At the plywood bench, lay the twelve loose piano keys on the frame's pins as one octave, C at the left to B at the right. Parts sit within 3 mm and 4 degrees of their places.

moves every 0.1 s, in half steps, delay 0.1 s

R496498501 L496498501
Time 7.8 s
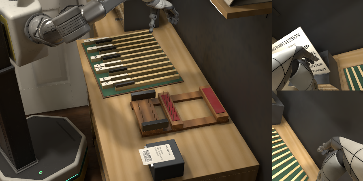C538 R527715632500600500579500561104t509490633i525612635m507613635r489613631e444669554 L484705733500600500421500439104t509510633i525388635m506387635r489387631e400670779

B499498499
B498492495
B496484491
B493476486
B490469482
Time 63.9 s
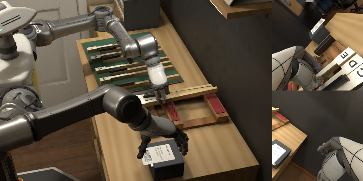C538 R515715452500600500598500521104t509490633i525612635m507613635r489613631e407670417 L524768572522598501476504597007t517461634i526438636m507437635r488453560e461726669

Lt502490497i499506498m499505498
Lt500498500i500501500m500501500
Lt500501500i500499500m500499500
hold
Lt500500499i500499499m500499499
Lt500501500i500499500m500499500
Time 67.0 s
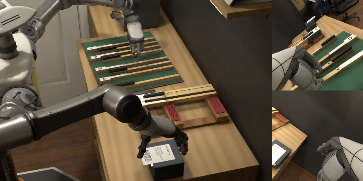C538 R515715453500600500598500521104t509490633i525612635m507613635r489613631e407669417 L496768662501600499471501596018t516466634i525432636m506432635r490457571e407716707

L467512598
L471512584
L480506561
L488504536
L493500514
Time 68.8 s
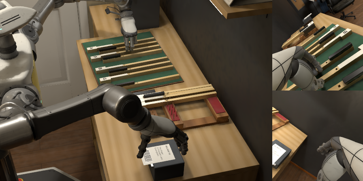C538 R515715453500600500598500521104t509490633i525612635m507613635r489613631e407670417 L490776682500600500471500596018t516466634i525432636m506432635r490457571e400717709

L496518498
L497508500
hold
Lm501498501
Li500503499m501500501
Lt501496501i500507500m500503501
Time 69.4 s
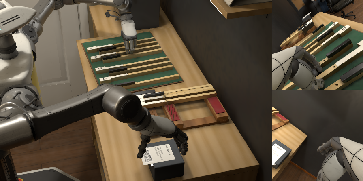C538 R515715453500600500598500521104t509490633i525612635m507613635r489613631e407670417 L490779681500600500471501596017t516466634i525433636m507435634r490457571e400718709

Li500506500m500503501
Lt501495500i500505500m500504500
Lt500499499i500504499m500505500
Lt501492498i500505499m500502499
Lt502485496i499507498m500504498r500500497
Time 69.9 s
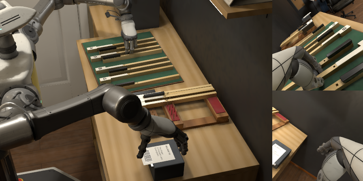C538 R515715452500600500598500521104t509490633i525612635m507613635r489613631e407670417 L490779681500600500471501596010t516465635i526439636m507439635r490457571e400718709

Lt502478493i498508497m499505497
L497500500t502480493r500500497
L499488498t502480493i498510496m499507497r500500497
L499470498t502481494r500500497
L497442500t502482494i498511496m500508496r500500497e502470499
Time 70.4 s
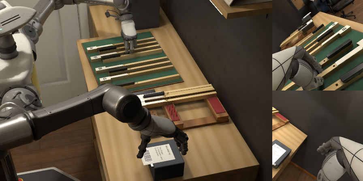C538 R515715453500600500598500521104t509490633i525612635m507613635r489613631e407670417 L490777681500600500471500596007t516462634i526439636m506439635r490457567e400717709

L499420496t502481494r500499497
L507414481t502481493r500499497
L518426462t502481494r500499497
L531454437500502500500t502481494
L540482417t502481494r500499498
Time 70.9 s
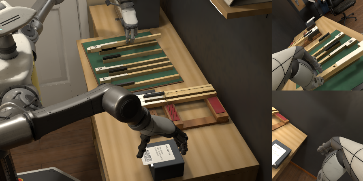C538 R515715453500600500598500521104t509490633i525612635m507613635r489613631e407670417 L493758675500600500471500596007t516462635i526439636m507439635r490456562e404711708

L545496407499502498500t502481494
L545498405t502481493r499498499e563514481
L544498406499502498500t502481493e564510477
L542498407499502498500t502481493e569514473
L544498406497502497500t502481494e571516469
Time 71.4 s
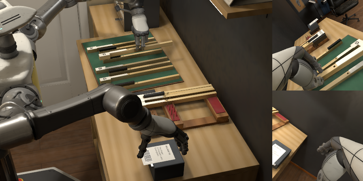C538 R515715453500600500598500521104t509490633i525612635m507613635r489613631e407669417 L505757650500600500473500596007t516462635i526439636m507439635r489454560e421715702

L545496407497502497500t502481494e570512465
L544498406500502497500t502481494e573512460
L545498407499502496500t502481494e572512458
L545498407497502497500t502481494e571512454
L544498409t502481493e568508448
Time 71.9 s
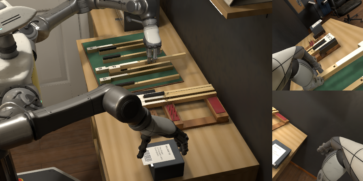C538 R515715452500600500598500521104t509490633i525612635m507613635r489613631e407669417 L518757624502600499475501597007t516462635i526439636m507439635r489453560e441717691

L544500409500502497500t502481493e567506443
L544498406t502481493e566504439
L545498407497502497500t502481494m499508497e563504435
L544498409497502497500t502481494
L544498409t502481494
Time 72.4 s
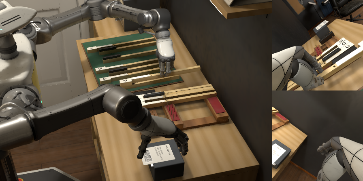C538 R515715452500600500598500521104t509490633i525612635m507613635r489613631e407669417 L531757598502600498477502597007t516462635i526439636m507439635r489453560e458718673

L545498410499502496500t502481493
L540502417t502481493
L535508429t502481493
L524510448t502481493m500508496e529500444
L517510467t502481494
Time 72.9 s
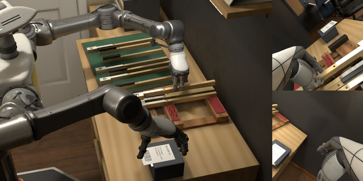C538 R515715452500600500598500521104t509490633i525612635m507613635r489613631e407669417 L542758575503600498478503598007t516462635i526439636m506439635r489453560e470718654

L507504486t502481494
Lt502481494
Lt502481493
Lt502481493
Lt502481493
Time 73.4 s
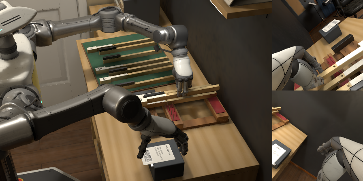C538 R515715452500600500598500521104t509490633i525612635m507613635r489613631e407670417 L544759572504600498478503598007t516462635i526439636m507439635r489453560e471719652

Lt502481494
Lt502481494
L498498504t502481494i497511496
Lt502481494
L497498503t502481493
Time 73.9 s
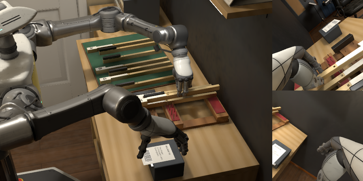C538 R515715452500600500598500521104t509490633i525612635m507613635r489613631e407670417 L544759573504600498478503598007t516462635i525439636m507439635r489453560e471719653

Lt502481494
Lt502481494
Lt502481494
L497500500503498500500t502481494
L496502498504498499500t502481493
L496502498t502481493
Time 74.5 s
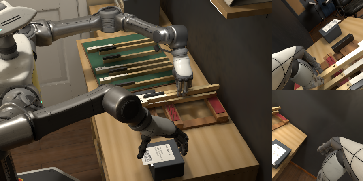C538 R515715452500600500598500521104t509490633i525612635m507613635r489613631e407670417 L544760573504600499477502597007t516462635i525439636m507439635r489453560e471718652

L497504503t502481493
L497508503t502481494
L498510501t502481494
L498508501t502481494
L498508501t502481494
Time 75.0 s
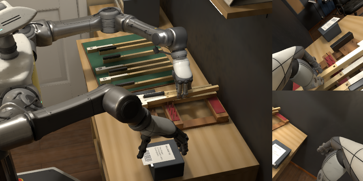C538 R515715452500600500598500521104t509490633i525612635m507613635r489613631e407670417 L544762572504600500477501597007t516462635i525439636m507439635r489453560e471720652

L496508501t502481494
L496510501t502481493
L497510500499502498500t502481493
L497508500t502481493
L498508501500500500500t502481494
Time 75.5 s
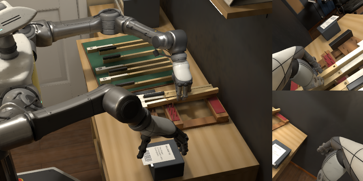C538 R515715452500600500598500521104t509490633i525612635m507613635r489613631e407670417 L544765572505600499478502598007t516462635i525439636m507439635r489453560e471722652

L497508503t501481494
L497506503t501481494
Lt501481494
Lt501481493
L497498500t501481493
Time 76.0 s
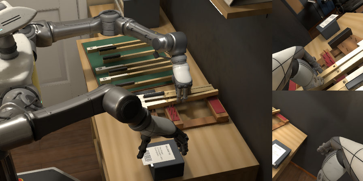C538 R515715452500600500598500521104t509490633i525612635m507613635r489613631e407670417 L544767572505600499478502597007t516462635i525439636m507439635r489453560e470723652

Lt501481493
Lt501481494
Lt501487496i499508497m499505498
Lt500496499i500502499m500502499
Lt500501500i500499500m500499500
hold
Lt500501500i499499500m500499500
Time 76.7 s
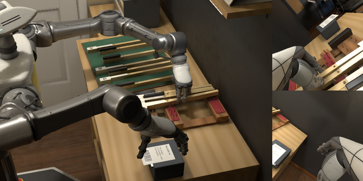C538 R515715452500600500598500521104t509490633i525612635m507613635r489613631e407670417 L544767572505600499478502597010t516464635i526438636m507438635r489453560e471723652

Lm500499500
Lt500503500i500497500m500497500
Lt499505500i500495500m500495500r500502504
Lt499504500m500497500r501503507
Lt500501499i500498499m500498500r501503507
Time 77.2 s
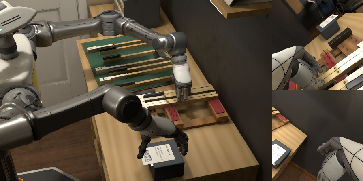C538 R515715452500600500598500521104t509490633i525612635m507613635r489613631e407670417 L544767572505600499478502597018t516467635i525434636m507433635r489455562e471723652

L497496503t500498499r500501506
L497484503r500500504
L494470508r500500503
L481460527498498501500r500500502
L466462552500496503500e476478552
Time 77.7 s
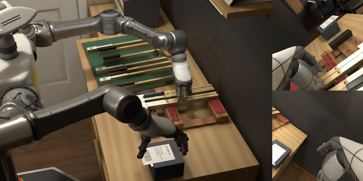C538 R515715452500600500598500521104t509490633i525612635m507613635r489613631e407670417 L543763573504600499478502597018t516466634i525433635m507433635r489457570e469720655

L454476573501494504500e464484566
L447492583500494506500e455498574
L444502586500494506500e448502578
L444510586501494504500e445504572
L446512585e445506565
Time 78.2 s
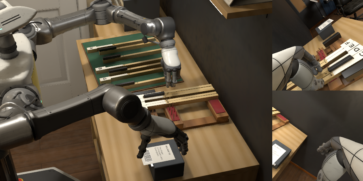C538 R515715452500600500598500521104t509490633i525612635m507613635r489613631e407670417 L530760594502600500472501596018t516466634i525433635m507433635r489457571e456719676

Re506500498 L446514585500498503500e441506563
L444522586e435506562
L444524586
L446522585
L447522583
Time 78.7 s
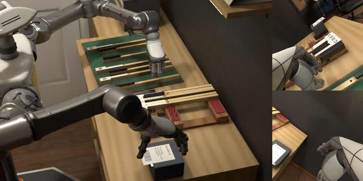C538 R515715452500600500598500521104t509490633i525612635m507613635r489613631e407670417 L516765617501600500470501596018t516466634i525433635m507433635r489457571e437720693

L446524582
L452520574
L464516554
L479508534
L489504515
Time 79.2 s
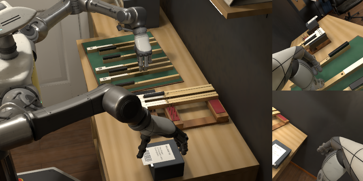C538 R515715453500600500598500521104t509490633i525612635m507613635r489613631e407670417 L504770635501600499470501596018t516466634i525433635m507433635r489457571e423721702

hold
hold
L498498501
L498502501
L498512501
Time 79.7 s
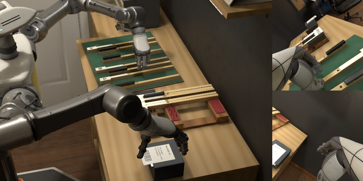C538 R515715452500600500598500521104t509490633i525612635m507613635r489613631e407670417 L504771636500600500471500596018t516466634i525433635m507433635r489457571e422721702

L497524500e502508499
Re506498498 L497528500e503508497
L497526500
L498524501
L498516501
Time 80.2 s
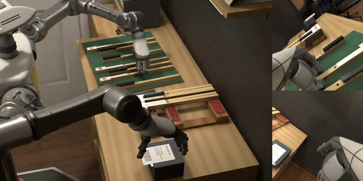C538 R515715452500600500598500521104t509490633i525612635m507613635r489613631e407670417 L504778636500600500471500596018t516466634i525433635m507433635r489457571e422723702

L497508500
hold
hold
L498498501t500499500i500501500m500502500
Lt501496500i500504500m500505500
Lm500505500
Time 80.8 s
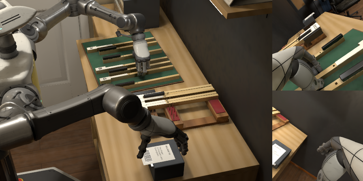C538 R515715452500600500598500521104t509490633i525612635m507613635r489613631e407670417 L504779636500600500471500596015t516465634i525434635m507434635r489457571e422724702

Lt501496500i500504500m500505500
Lt500501500i500504500m500506500
Li500504500m500500499
Lt500496499i500501500m499502499
Lt501488497i500502499m499503498r500500498
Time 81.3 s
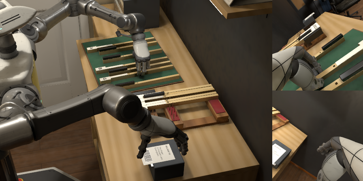C538 R515715452500600500598500521104t509490633i525612635m507613635r489613631e407670417 L504779636500600500471500596011t516465634i525439636m507438635r489457571e422724702

Lt502481495i499504498m499508497r500500497
Lt502482494i499506497m500509496r500500497
L497496500t502483495i498508497m500510496r500500497
L497482500t501484494r500500497
L498462501t501484494r500500497
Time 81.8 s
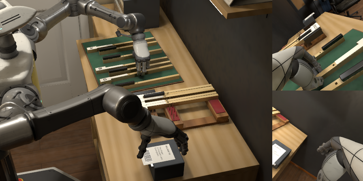C538 R515715453500600500598500521104t509490633i525612635m507613635r489613631e407670417 L504778636500600500471500596007t517462634i525438635m507439636r489456567e422723702

L498434501t501484494r500499497
L500416494t501484494r500499497
L512416474500502500500t501484494r500499497
Re504502499 L527432451t501484494r500499497e551474473
L542462428500502500500t501484495e572490461
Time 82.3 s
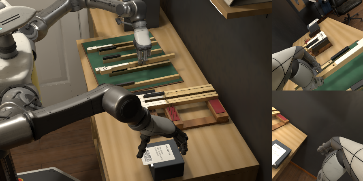C538 R515715453500600500598500521104t509490633i525612635m507613635r489613631e407670417 L507759630500600500471500596007t517462634i525438635m507439636r489455562e428715699

L552486412499504498500t501484495r500499498e581506450
L555498407t501484495r500498499e583510443
L555496407499502498500t501483495e581510438
L552496407497502497500t501483494r500499500e577508436
L553498404497504497500t501483494e574508430
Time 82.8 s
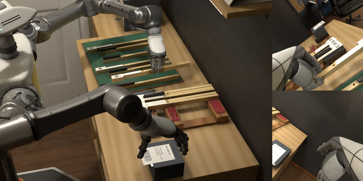C538 R515715452500600500598500521104t509490633i525612635m507613635r489613631e407670417 L522757605500600499474501597007t516462634i525438635m507439636r489453560e449717684

L554500405t501484494m499510495e572504424
L555500407499502496500t501484494
L555498407499502496500t501484494
L554500408497504497500t501484495
L549502415t501484495i499507498
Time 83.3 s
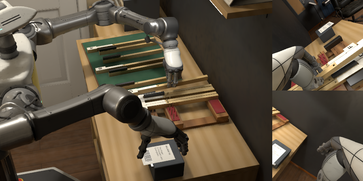C538 R515715452500600500598500521104t509490633i525612635m507613635r489613631e407670417 L538757579501600498478502597007t516462634i525438635m508439635r489453560e467718660

L542506426t501484495
L530510446499500496500t501483495
L520512468t501483494e515502462
L508506488t501483494
Lt501483494
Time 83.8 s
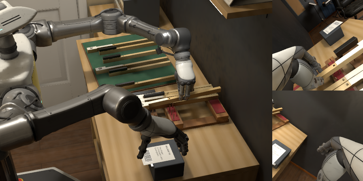C538 R515715452500600500598500521104t509490633i525612635m507613635r489613631e407670417 L545759566502600497478503598007t516462634i525438635m508439635r489453560e473718646

Lt501484494i499507497
Lt501484494
Lt501484494
L498500501500502500500t501483495
L498502501500506500500t501483495
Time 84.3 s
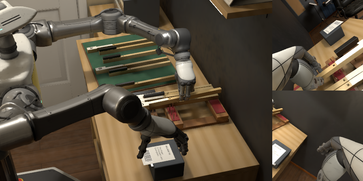C538 R515715452500600500598500521104t509490633i525612635m507613635r489613631e407670417 L546760566503600497479503598007t516462634i525438635m508439635r489453560e473718646

L498506501t501483495
L498508501t501483494
L497508500t501483494
L496508501t501483494
L496508501t501484494
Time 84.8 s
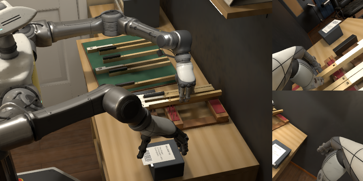C538 R515715452500600500598500521104t509490633i525612635m507613635r489613631e407670417 L546762566503600497481503598007t516462634i525438635m508439635r489453560e473720646

L498508501t501484494
L498508501t501484494
L498510501t501483495i499506498
L496510501499502498500t501483495
L496508501t501484495
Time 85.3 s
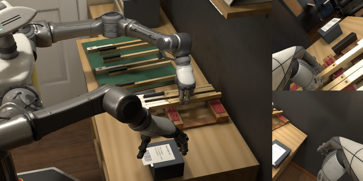C538 R515715452500600500598500521104t509490633i525612635m507613635r489613631e407670417 L546765566503600497481503598007t516462634i525438635m508439635r489453560e473722646

L498508501t501484494
L498510501t501484494
L497510503t501484494
L496508501t501484495
L497504500t501484495
